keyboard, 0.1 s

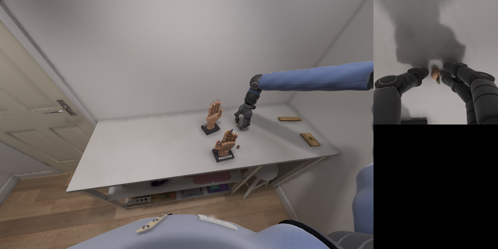R 411 729 655, 0 100 0, 34 0 -94, 26, tips 0 -25 177, 15 23 178, -15 24 178. Base. Camera 1608, 0 75 67, 100 0 0

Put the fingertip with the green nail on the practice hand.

> f2 x8 thumb 0 3 0 index 0 -2 0 middle 0 -2 0
